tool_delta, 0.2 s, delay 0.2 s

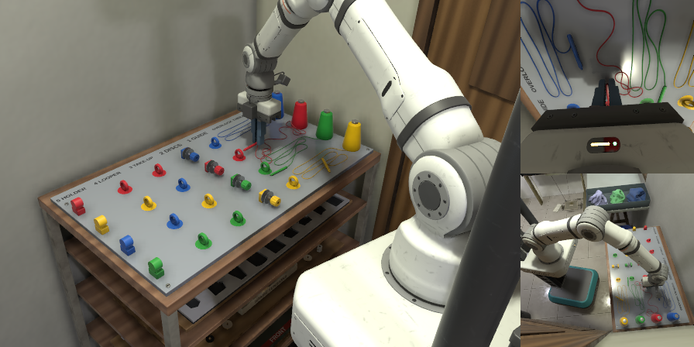R 10 621 1113, 0 100 0, 74 0 -67, 6. Base. Camera 649, 1 55 84, 100 -2 0

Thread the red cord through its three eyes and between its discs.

R501499507501500500494 B500500500
